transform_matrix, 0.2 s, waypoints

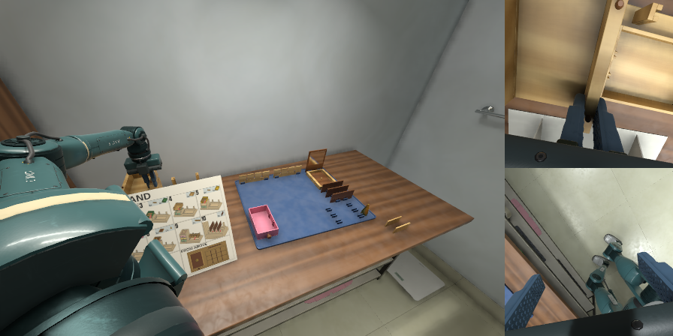R 370 -278 420, -1 -1 -100, -76 -65 1, 110. L 275 728 163, 0 0 -100, 86 -51 0, 11. Base. Head 40 34. Camera 97 57 623, 63 53 -56, 64 -77 0
right matrix: 0.646 -0.764 -0.006 0.370 -0.764 -0.645 -0.007 -0.278 0.001 0.009 -1.000 0.420; gripper: 0.110
left matrix: 0.505 0.863 0.002 0.275 0.863 -0.505 0.003 0.728 0.004 0.000 -1.000 0.163; gripper: 0.011
base: 0.000 0.000 0.000
head: 0.699 0.593

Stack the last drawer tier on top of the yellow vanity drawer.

right matrix: 0.647 -0.762 -0.006 0.370 -0.762 -0.647 -0.006 -0.278 0.001 0.009 -1.000 0.420
left matrix: 0.505 0.863 -0.001 0.276 0.863 -0.505 0.007 0.727 0.006 -0.004 -1.000 0.159; gripper: 0.000
